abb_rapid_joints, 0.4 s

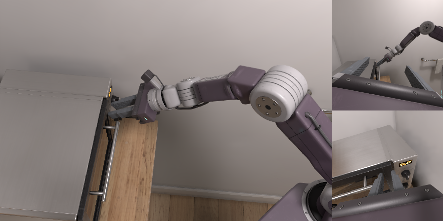R joints -12 48 88 111 24 -129, 649 43 1105, 63 52 -57, 64 -77 0, 24. L joints 75 24 120 57 107 14, 308 297 1295, 63 -77 -7, -76 -59 -27, 110. Torso joints 784. Camera 132 320 1983, 40 -38 -84, -65 -76 3
T_ROB_R: MoveAbsJ [-12.2,48.4,88.4,110.6,23.8,-128.7], vmax, fine, tool0;
T_ROB_R: g_MoveTo 24.2;
T_ROB_L: MoveAbsJ [75.2,24.1,120.1,57.3,106.7,13.5], vmax, fine, tool0;
T_ROB_L: g_MoveTo 110.0;
Set_torso [784.0];

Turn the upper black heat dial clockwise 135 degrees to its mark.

T_ROB_R: MoveAbsJ [-9.3,48.0,93.8,119.1,29.8,-140.2], vmax, fine, tool0;
T_ROB_L: MoveAbsJ [75.2,23.9,120.3,57.3,106.7,13.5], vmax, fine, tool0;
